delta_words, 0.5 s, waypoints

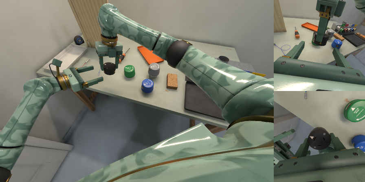R -142 361 397, -19 97 -16, 86 24 45, 65. L -204 362 350, 74 26 62, 65 0 -76, 90. Camera 519, 0 83 56, 100 0 0

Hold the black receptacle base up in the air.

R left 4 up 4 tipaway 0 close 10 L away 2 tipaway 0
